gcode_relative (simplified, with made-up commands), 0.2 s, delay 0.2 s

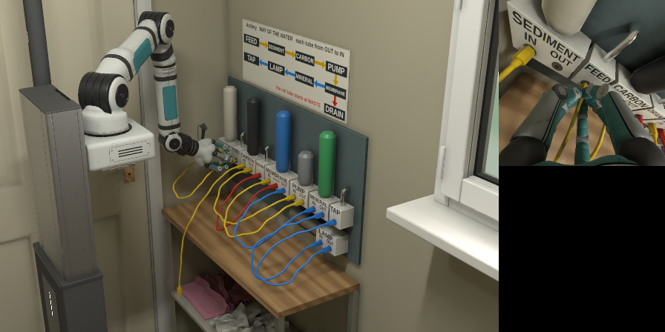R 590 233 1007, 88 -4 -48, -19 -95 -27, 7, tips 0 -10 146, 9 -3 144, 6 9 146, -7 12 146, -12 -5 145. Base. Camera -578 -1834 1956, 48 79 -38, 85 -52 -1

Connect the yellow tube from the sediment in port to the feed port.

G91 G1 X2.8 Y0.4 Z0.1 A0.0 B0.0 C0.0 S34.1
